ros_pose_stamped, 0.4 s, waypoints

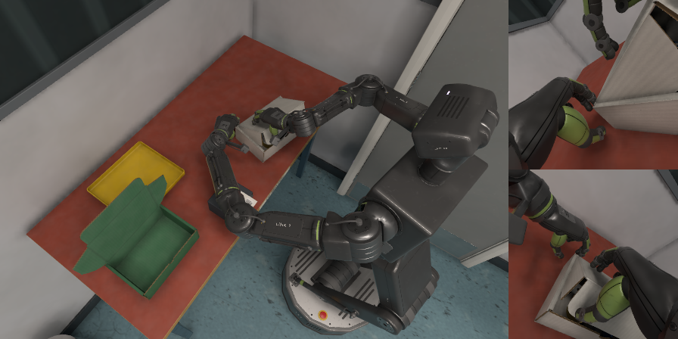R 537 54 1011, 25 0 -97, 97 -1 25, 76, tips 15 1 124, 24 92 126, 6 92 125, -10 40 66, -22 39 59. L 654 103 942, 23 -36 -90, -49 76 -43, 34, tips 15 -22 124, 23 -71 125, 6 -71 125, -10 -40 66, -21 -39 59. Base. Camera 44 604 1969, 35 -37 -86, -68 -73 3
right_pose: {position: {x: 0.5370, y: 0.0536, z: 1.0112}, orientation: {x: 0.704, y: 0.699, z: 0.090, w: 0.087}}
right_gripper: {position: 0.0762}
right_thumb: {thumb_x: 0.0152, thumb_y: 0.0008, thumb_z: 0.1241}
right_index: {index_x: 0.0235, index_y: 0.0920, index_z: 0.1256}
right_middle: {middle_x: 0.0061, middle_y: 0.0921, middle_z: 0.1251}
right_ring: {ring_x: -0.0100, ring_y: 0.0401, ring_z: 0.0658}
right_little: {little_x: -0.0216, little_y: 0.0391, little_z: 0.0595}
left_pose: {position: {x: 0.6537, y: 0.1031, z: 0.9425}, orientation: {x: -0.276, y: 0.936, z: -0.212, w: 0.060}}
left_gripper: {position: 0.0343}
left_thumb: {thumb_x: 0.0148, thumb_y: -0.0218, thumb_z: 0.1239}
left_index: {index_x: 0.0234, index_y: -0.0711, index_z: 0.1250}
left_middle: {middle_x: 0.0060, middle_y: -0.0710, middle_z: 0.1254}
left_ring: {ring_x: -0.0097, ring_y: -0.0400, ring_z: 0.0657}
left_little: {little_x: -0.0214, little_y: -0.0388, little_z: 0.0592}
base: {forward: 0.0000, left: 0.0000, turn_left: 0.000}

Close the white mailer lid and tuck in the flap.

right_pose: {position: {x: 0.5434, y: 0.0537, z: 0.9918}, orientation: {x: 0.709, y: 0.701, z: 0.060, w: 0.055}}
right_gripper: {position: 0.0632}
right_thumb: {thumb_x: 0.0148, thumb_y: 0.0047, thumb_z: 0.1242}
right_index: {index_x: 0.0235, index_y: 0.0922, index_z: 0.1256}
right_middle: {middle_x: 0.0061, middle_y: 0.0923, middle_z: 0.1251}
right_ring: {ring_x: -0.0101, ring_y: 0.0400, ring_z: 0.0658}
right_little: {little_x: -0.0210, little_y: 0.0391, little_z: 0.0594}
left_pose: {position: {x: 0.6539, y: 0.1032, z: 0.9422}, orientation: {x: -0.276, y: 0.936, z: -0.212, w: 0.060}}
left_gripper: {position: 0.0341}
left_thumb: {thumb_x: 0.0145, thumb_y: -0.0221, thumb_z: 0.1239}
left_index: {index_x: 0.0244, index_y: -0.0711, index_z: 0.1260}
left_ring: {ring_x: -0.0098, ring_y: -0.0399, ring_z: 0.0657}
left_little: {little_x: -0.0205, little_y: -0.0388, little_z: 0.0590}
base: {forward: 0.0001, left: 0.0002, turn_left: 0.000}
